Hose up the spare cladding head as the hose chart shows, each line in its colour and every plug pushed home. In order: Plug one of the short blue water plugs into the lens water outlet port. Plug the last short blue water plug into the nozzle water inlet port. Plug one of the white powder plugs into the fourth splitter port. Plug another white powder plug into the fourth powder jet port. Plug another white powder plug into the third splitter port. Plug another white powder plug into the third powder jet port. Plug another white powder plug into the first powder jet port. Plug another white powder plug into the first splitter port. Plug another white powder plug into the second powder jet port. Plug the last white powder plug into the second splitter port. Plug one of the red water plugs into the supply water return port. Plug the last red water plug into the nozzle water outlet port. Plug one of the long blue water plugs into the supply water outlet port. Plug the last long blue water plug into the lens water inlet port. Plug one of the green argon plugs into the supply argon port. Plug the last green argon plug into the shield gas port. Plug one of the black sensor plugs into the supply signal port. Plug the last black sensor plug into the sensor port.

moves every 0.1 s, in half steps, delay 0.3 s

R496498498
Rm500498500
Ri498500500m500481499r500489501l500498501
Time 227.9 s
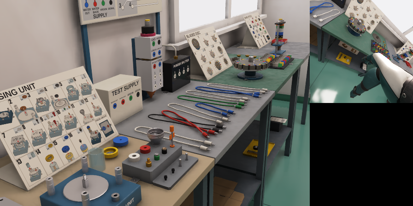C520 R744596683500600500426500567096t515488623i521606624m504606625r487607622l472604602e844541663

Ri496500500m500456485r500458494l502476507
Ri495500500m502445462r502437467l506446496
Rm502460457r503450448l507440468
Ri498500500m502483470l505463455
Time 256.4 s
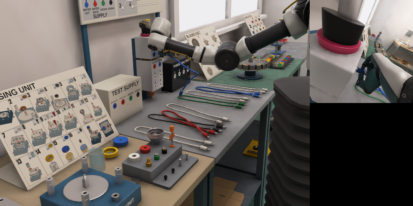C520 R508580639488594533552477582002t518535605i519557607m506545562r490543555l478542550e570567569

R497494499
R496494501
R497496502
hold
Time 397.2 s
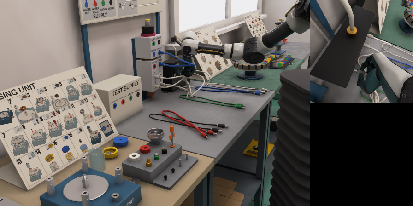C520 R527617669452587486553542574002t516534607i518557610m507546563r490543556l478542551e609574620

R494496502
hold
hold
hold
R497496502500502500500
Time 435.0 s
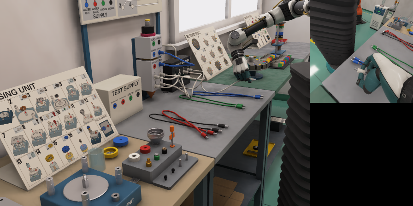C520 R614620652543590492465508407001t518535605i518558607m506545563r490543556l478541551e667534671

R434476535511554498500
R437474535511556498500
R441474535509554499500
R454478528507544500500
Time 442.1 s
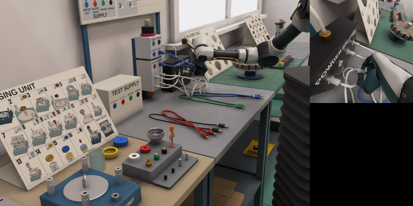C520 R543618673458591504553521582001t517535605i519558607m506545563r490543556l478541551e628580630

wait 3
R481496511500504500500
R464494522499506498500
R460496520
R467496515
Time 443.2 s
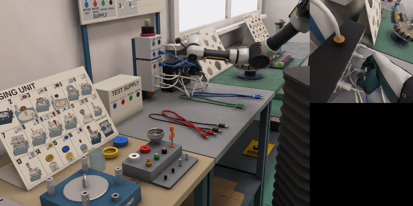C520 R535618678459591504555521581001t517535605i519558607m506545563r490543556l478541551e616580624

R493496504
R492498506500500500500
hold
hold
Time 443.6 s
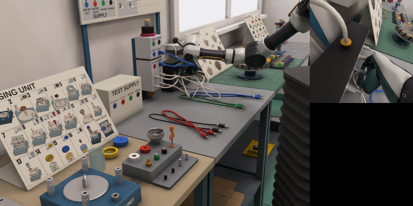C520 R533617680459591504555521581001t517535605i518558607m506545563r490543556l478541551e612579623

hold
R498502501
R502504499
R501504497
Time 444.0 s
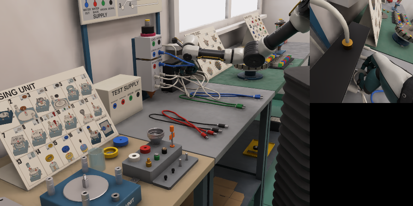C520 R532617680459591505555520581001t516535605i518558607m506545563r490543556l478541551e610578622

R498500497
R497498495
R497494495
R498492497
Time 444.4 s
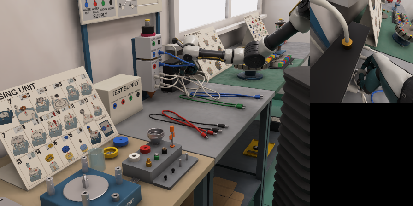C520 R532618680459591505555520581001t517535605i518558607m506545563r490543556l478541551e611579622

R499490498
R500490500
R501492502
R502494503
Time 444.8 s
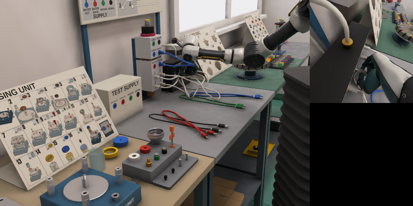C520 R532618680459591504555521581001t517535605i518558607m506545563r490543556l478541551e611579622

R502494503
R503498505
R503500505
R502502503
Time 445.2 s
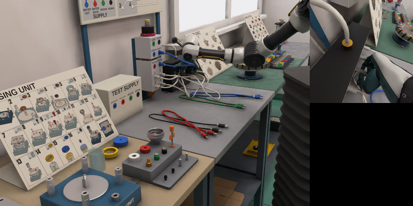C520 R532617680459591504555521581001t516535605i518558607m506545563r490543556l478541551e611578622

R501504502
R500506500
R499504498
R499500498
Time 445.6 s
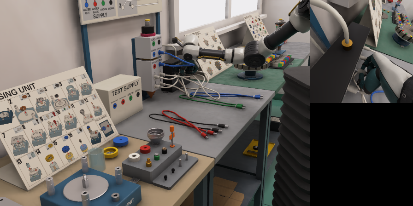C520 R532617680459591505555521581001t516535605i518558607m506545563r490543556l478541551e611578622

R501496497
hold
hold
R497496502
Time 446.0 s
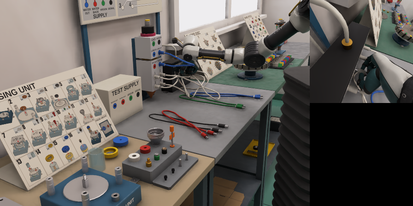C520 R532618680459591505555520581001t516535605i518558607m506545563r490543556l478541551e611578622

R493496504
hold
R492498503
hold
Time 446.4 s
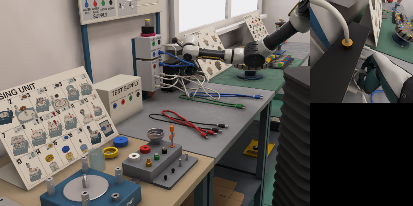C520 R532617680460591505555520581001t516535605i518558607m506545563r490543556l478541551e611578622

hold
R498500501
R502506499
R505510497
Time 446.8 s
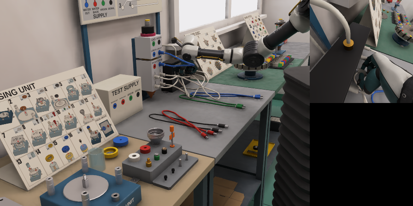C520 R532617680460591505556520581001t516535605i518558607m506545563r490543556l478541551e609578621

R501508494
R497506495
R496502493
R496500491
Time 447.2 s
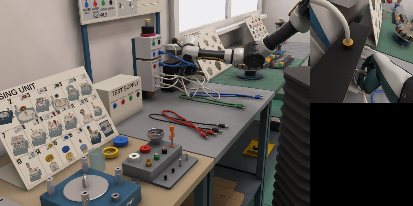C520 R532618680459591506555520581001t517535605i519558607m506545563r490543556l478541551e610578622

R496496491
R496492493
R497490495
R498488497
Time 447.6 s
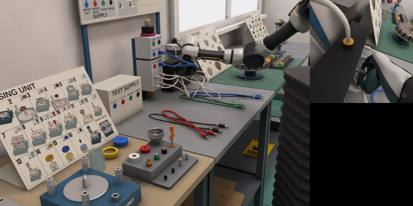C520 R532618680460591505555520581001t517536605i518558607m506545563r490543556l478541551e610579621

R499488498
R501488502
R502488503
R502490506
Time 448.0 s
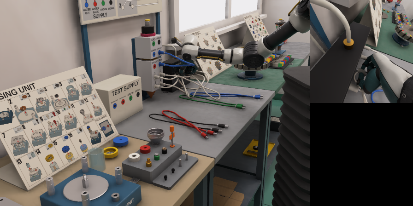C520 R532617680460591504555521581001t518536605i518558608m506545563r490543556l478541551e610578621

R503492508
R504494507
R506498508
R506500508
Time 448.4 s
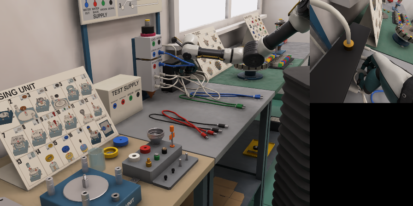C520 R532617680460591504555521581001t517535605i518558608m506545563r490543556l478541551e610578622

R504504507
R503506505
R502508503
R501510502
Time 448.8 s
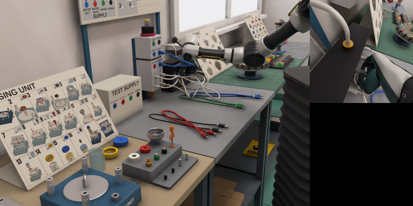C520 R532617681459591504555521581001t516535606i518557608m506545563r490543556l478541551e611578622

R499510498
R499510496
R501502497
R499496498
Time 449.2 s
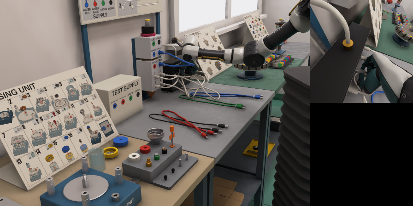C520 R532618681459591506555519581001t516535606i518557607m506545563r490543556l478541551e610578622

hold
hold
R498496501
R497496502
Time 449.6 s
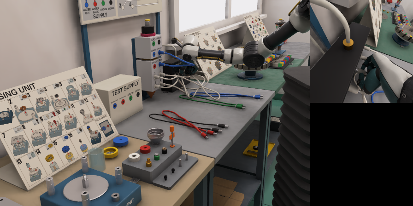C520 R532618681460591505555520581001t516535605i518557608m506545563r490543556l478541551e610578622

hold
R496498501
hold
hold
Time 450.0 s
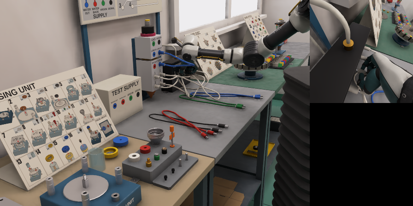C520 R532617681460591505555520581001t516535605i518557608m506545563r490543556l478541551e610578622

R494498502498504501500
R489498502497510499500
R486498504499510498500
R483498504499508498500
R483498504497508499500
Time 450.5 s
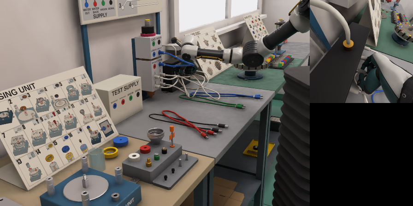C520 R531617681460591506558520579001t515535605i518558608m506545563r490543556l478541551e609578621

R483496504497508499500
R485496503500506500500
hold
R485496503498500501500
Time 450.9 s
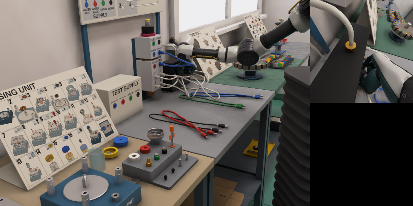C520 R530617681462592507563520575001t515535605i518558607m506545563r490543556l478541551e602575618

R488498503498500501500
hold
R487498502
Rt506517490i504482489
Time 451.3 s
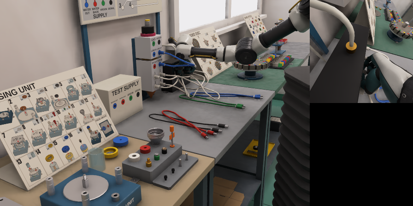C520 R530617682463592508566520572000t513536605i518558607m506545563r490543556l478541551e600573617

R494498502501490502500t502506497i501493497
R502498499502482503500t500499500i500501500
R505498497501480504500t500496500i500502500
R506500498499484503500t499495500i500503500
R503496501498500501500
